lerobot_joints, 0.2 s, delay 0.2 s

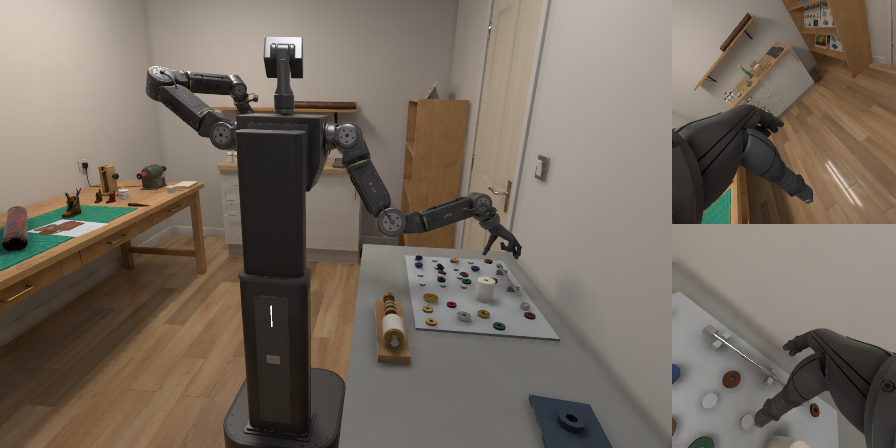R joints -20 24 83 88 15 -73 15, 55 -739 130, 0 0 -100, -1 -100 0, 81, tips 13 -11 103, 20 89 104, 5 90 105, -8 34 56, -18 33 51. L joints -9 121 30 125 98 -62 52, 442 265 485, 0 0 -100, -100 0 0, 81, tips 13 10 103, 18 -89 104, 3 -89 105, -11 -90 102, -24 -88 86. Torso joints 833. Base. Camera -1213 -351 626, 94 13 -31, 14 -99 2
{"right_j1.pos": -20.1, "right_j2.pos": 24.4, "right_j3.pos": 83.2, "right_j4.pos": 88.0, "right_j5.pos": 14.6, "right_j6.pos": -72.7, "right_j7.pos": 15.4, "right_grip.pos": 100, "right_thumb_x.pos": 12.7, "right_thumb_y.pos": -10.6, "right_thumb_z.pos": 103.2, "right_index_x.pos": 19.8, "right_index_y.pos": 88.9, "right_index_z.pos": 104.3, "right_middle_x.pos": 5.3, "right_middle_y.pos": 89.6, "right_middle_z.pos": 105.3, "right_ring_x.pos": -8.0, "right_ring_y.pos": 33.9, "right_ring_z.pos": 55.6, "right_little_x.pos": -18.2, "right_little_y.pos": 32.6, "right_little_z.pos": 50.5, "left_j1.pos": -8.5, "left_j2.pos": 121.0, "left_j3.pos": 30.1, "left_j4.pos": 124.7, "left_j5.pos": 97.6, "left_j6.pos": -62.3, "left_j7.pos": 52.4, "left_grip.pos": 100, "left_thumb_x.pos": 12.6, "left_thumb_y.pos": 10.3, "left_thumb_z.pos": 103.3, "left_index_x.pos": 17.8, "left_index_y.pos": -89.0, "left_index_z.pos": 104.3, "left_middle_x.pos": 3.4, "left_middle_y.pos": -89.5, "left_middle_z.pos": 105.3, "left_ring_x.pos": -10.6, "left_ring_y.pos": -90.1, "left_ring_z.pos": 102.1, "left_little_x.pos": -23.7, "left_little_y.pos": -87.8, "left_little_z.pos": 85.8, "t1.pos": 833.0, "forward.pos": 0.0, "left.pos": 0.0, "turn_left.pos": 0.0}

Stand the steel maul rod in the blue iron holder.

{"right_j1.pos": -15.1, "right_j2.pos": 32.1, "right_j3.pos": 77.8, "right_j4.pos": 68.1, "right_j5.pos": 12.8, "right_j6.pos": -59.9, "right_j7.pos": 14.1, "right_grip.pos": 71, "right_thumb_x.pos": 12.8, "right_thumb_y.pos": 6.7, "right_thumb_z.pos": 104.7, "right_index_x.pos": 19.7, "right_index_y.pos": 72.6, "right_index_z.pos": 105.4, "right_middle_x.pos": 5.3, "right_middle_y.pos": 75.3, "right_middle_z.pos": 105.3, "right_ring_x.pos": -8.6, "right_ring_y.pos": 33.6, "right_ring_z.pos": 56.3, "right_little_x.pos": -18.2, "right_little_y.pos": 32.6, "right_little_z.pos": 50.4, "left_j1.pos": -8.5, "left_j2.pos": 121.0, "left_j3.pos": 30.1, "left_j4.pos": 124.7, "left_j5.pos": 97.6, "left_j6.pos": -62.3, "left_j7.pos": 52.4, "left_grip.pos": 100, "left_thumb_x.pos": 12.6, "left_thumb_y.pos": 10.3, "left_thumb_z.pos": 103.3, "left_index_x.pos": 17.8, "left_index_y.pos": -89.0, "left_index_z.pos": 104.3, "left_middle_x.pos": 3.4, "left_middle_y.pos": -89.5, "left_middle_z.pos": 105.3, "left_ring_x.pos": -10.6, "left_ring_y.pos": -90.1, "left_ring_z.pos": 102.1, "left_little_x.pos": -23.7, "left_little_y.pos": -87.8, "left_little_z.pos": 85.8, "t1.pos": 833.0, "forward.pos": 0.0, "left.pos": 0.0, "turn_left.pos": 0.0}
